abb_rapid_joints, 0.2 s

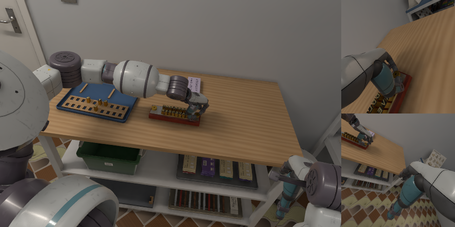R joints 14 64 63 123 80 -100 10, 469 -596 237, 0 0 -100, 100 0 0, 119, tips 21 -13 152, 30 130 154, 6 130 155. L joints 122 11 -94 83 55 -60 59, 839 -217 29, 4 -2 -100, -91 42 -5, 8, tips 27 -39 133, 26 -81 136, 9 -55 79. Torso joints 309. Base. Camera 20 -418 831, 67 27 -69, 43 -90 6
T_ROB_R: MoveAbsJ [14.2,64.3,63.1,123.1,80.2,-99.7,9.9], vmax, fine, tool0;
T_ROB_R: g_MoveTo 119.0;
T_ROB_R: Set_thumb [21.3,-13.5,151.9];
T_ROB_R: Set_index [29.9,129.6,153.6];
T_ROB_R: Set_middle [5.7,130.3,154.5];
T_ROB_L: MoveAbsJ [121.8,10.6,-94.3,83.2,54.6,-60.3,58.7], vmax, fine, tool0;
T_ROB_L: g_MoveTo 8.5;
T_ROB_L: Set_thumb [26.8,-39.4,132.7];
T_ROB_L: Set_index [25.8,-81.1,135.6];
T_ROB_L: Set_middle [8.7,-55.5,78.8];
Set_torso [309.4];
Set_base [0.0,0.0,0.0];

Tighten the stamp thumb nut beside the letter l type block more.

T_ROB_R: Set_thumb [21.3,-13.4,152.0];
T_ROB_L: MoveAbsJ [121.8,10.7,-94.3,83.4,54.7,-60.1,58.4], vmax, fine, tool0;
T_ROB_L: g_MoveTo 9.9;
T_ROB_L: Set_thumb [26.6,-38.6,132.6];
T_ROB_L: Set_index [25.6,-81.6,134.9];
T_ROB_L: Set_middle [8.7,-55.2,79.0];
Set_base [0.1,0.0,0.0];
